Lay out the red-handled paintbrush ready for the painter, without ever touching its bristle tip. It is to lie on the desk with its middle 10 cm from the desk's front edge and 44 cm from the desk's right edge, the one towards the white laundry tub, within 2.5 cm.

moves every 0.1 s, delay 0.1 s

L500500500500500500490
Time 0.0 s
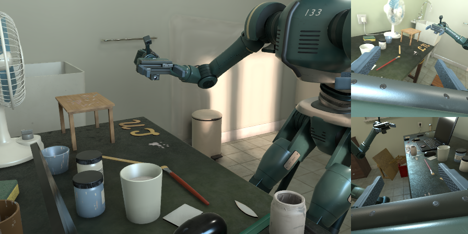C516 R492541512540512409409492459110e531559599 L577528408414507551552507585110e663569427

L495502501499501499500
L487504504497502497486
L473508507494504493500
L460512511490506490490
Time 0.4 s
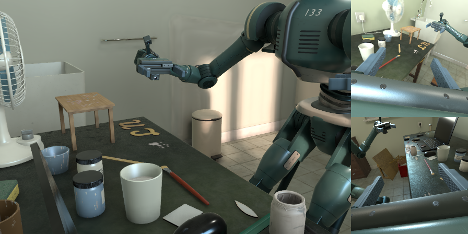C516 R492541512540512409409492459110e531559599 L575529409415510552553508585091e663568425

L451516513488507488500
L449518514487507487489
L449520514487507487500
L450521513487507487500e462468464
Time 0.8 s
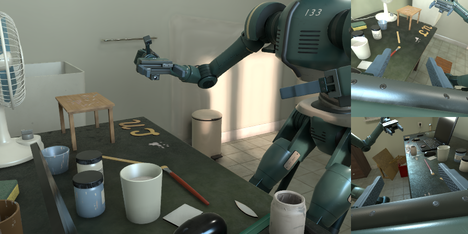C516 R492541512540512409409492459110e531559599 L554536415425534557563511577071e656558410

L452521511488506487491e453476473
L453522511487506487500e444485482
L454524512487507488490
L454526512487507487500
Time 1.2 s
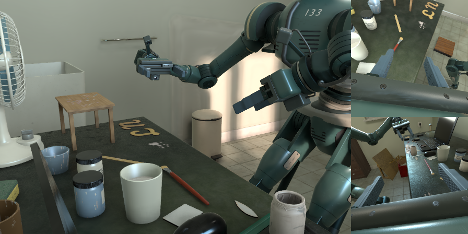C516 R492541512540512409409492459110e531559599 L534545419439557555573511568057e637548398

L454529512487507487489
L455532512487508487500
L457535512487508487489
L461539511487507487500
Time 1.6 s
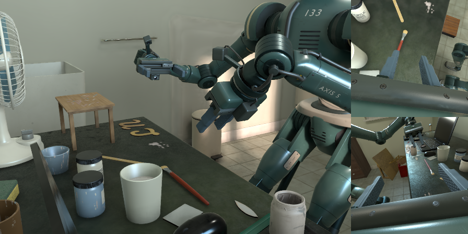C516 R492541512540512409409492459110e531559599 L515557423458576549581507558037e611546400

L468540509488507487500
L478539507489506489500
L486533505491505492500
L494524503494503495500
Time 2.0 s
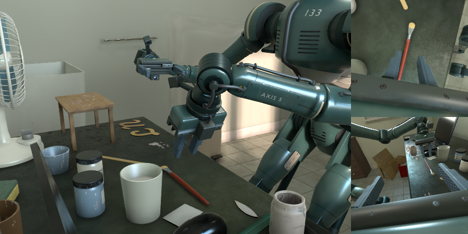C516 R492541512540512409409492459110e531559599 L504573426476589539587501550032e591543408

L498513501497502497500
L500505500
L500501500499500500500
hold
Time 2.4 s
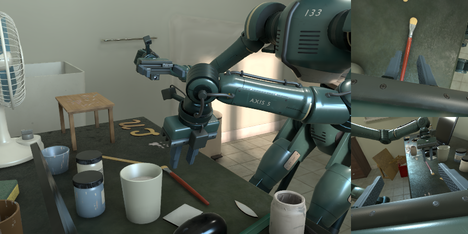C516 R492541512540512409409492459110e531559599 L503578426481591536588500547032e587543411

hold
L500505498
L500509496
L500514496
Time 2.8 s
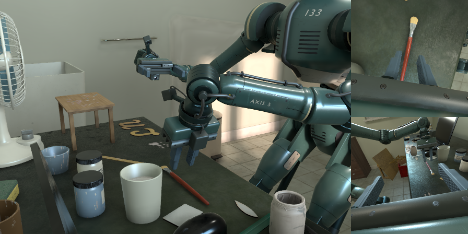C516 R492541512540512409409492459110e531559599 L503579426480591536588500547032e587543411

L500516496
L500517498
L501515499
L500511500
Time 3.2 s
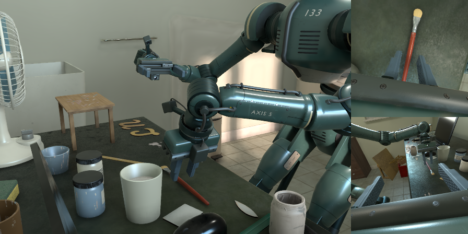C516 R492541512540512409409492459110e531559599 L503586425480591536588500547032e588545411

L500507499
hold
hold
L500500501500500500475
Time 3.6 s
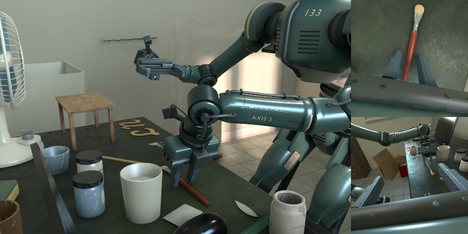C516 R492541512540512409409492459110e531559599 L503589424480591536588500547032e588546412

hold
L500500500
hold
hold
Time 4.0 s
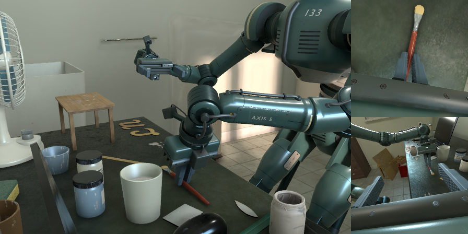C516 R492541512540512409409492459110e531559599 L503589424480591536588500547010e588546412

hold
hold
L500500500500500500497
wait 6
L500493501
L499486504
L497477513
L495473525
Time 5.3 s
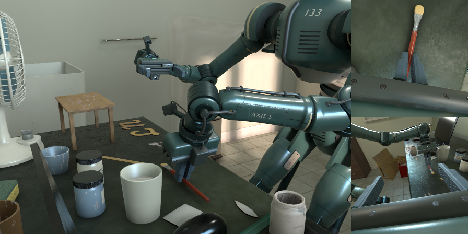C516 R492541512540512409409492459110e531559599 L503586425480591536588500548009e588545412

L494476536
L493486543e489499510
L493496546e488502513
L492504546e488505516
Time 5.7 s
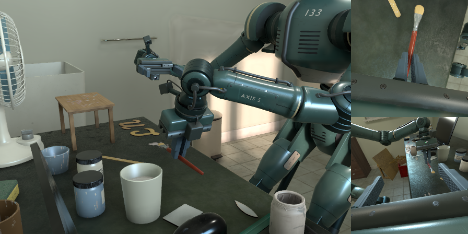C516 R492541512540512409409492459110e531559599 L500577438480591536588500548009e584544414

L493512540
L495517532
L497516519
L499513510
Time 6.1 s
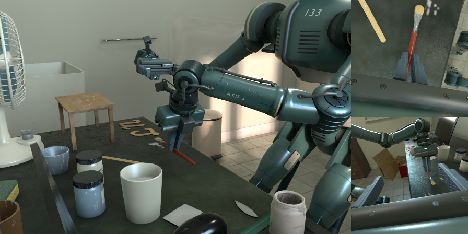C516 R492541512540512409409492459110e531559599 L497581455481591536588500547009e580547421

L500507503
L500503501
hold
hold
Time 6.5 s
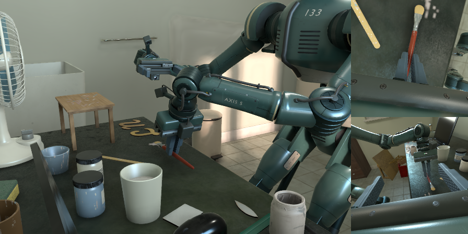C516 R492541512540512409409492459110e531559599 L497585457481591536588500547009e580549422

L500505500
L500510500
L500512500
L500508500
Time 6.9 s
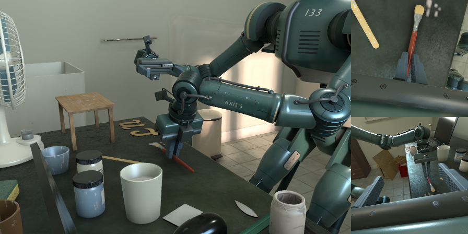C516 R492541512540512409409492459110e531559599 L497587457481591536588500548009e580549423

L500504500
hold
hold
L500500499500500500517
hold
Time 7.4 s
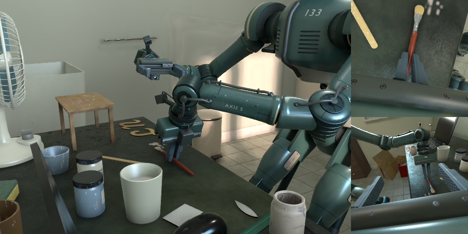C516 R492541512540512409409492459110e531559599 L497589458481591536588500547009e580550423

hold
hold
hold
hold
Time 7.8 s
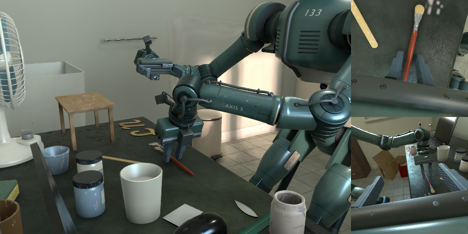C516 R492541512540512409409492459110e531559599 L497589457481591536588500547026e580550423

L500496500500500500508
L500490500
L500478499500500500516
L501464497
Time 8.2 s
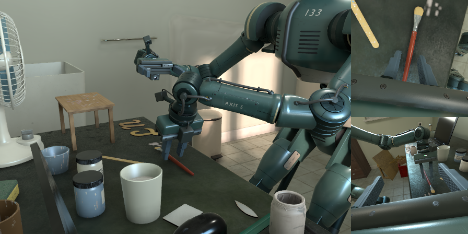C516 R492541512540512409409492459110e531559599 L497587457481591536588500548034e580550423

L503455494500500500522
L504453492
L504460492500500500521e496481490
L503472494
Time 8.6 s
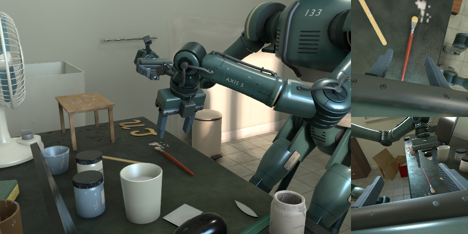C516 R492541512540512409409492459110e531559599 L498570455480591536588500548065e578544420

L502484496
hold
hold
hold
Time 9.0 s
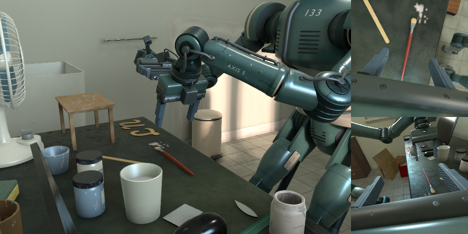C516 R492541512540512409409492459110e531559599 L499562453480591536588501547080e578539417

hold
hold
hold
hold
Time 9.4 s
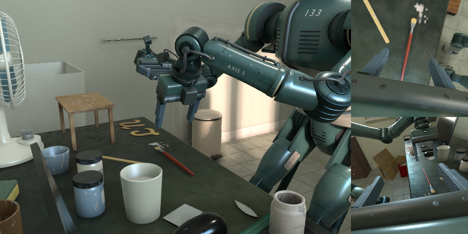C516 R492541512540512409409492459110e531559599 L499562453480591536588500547080e578540417

hold
hold
hold
hold
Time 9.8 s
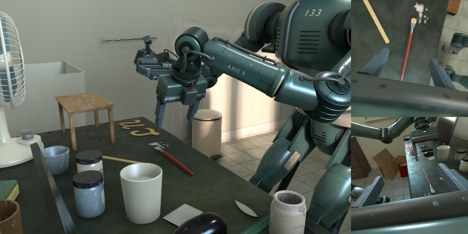C516 R492541512540512409409492459110e531559599 L499562453480591536588500547080e578540417

done
